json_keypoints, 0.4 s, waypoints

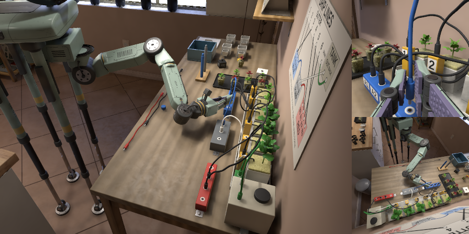R 898 -205 87, 88 46 -5, 46 -89 2, 10. Base. Camera 610 -1104 724, 4 78 -63, 100 -6 -1
{"arm": {"points": [791.7, -260.5, 93.1, 890.8, -191.5, 86.9, 904.9, -218.3, 87.5]}, "base": [0.0, 0.0, 0.000]}

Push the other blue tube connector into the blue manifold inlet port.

{"arm": {"points": [791.5, -260.0, 77.9, 893.4, -196.1, 71.5, 902.6, -213.8, 71.9]}, "base": [0.2, 0.8, 0.000]}
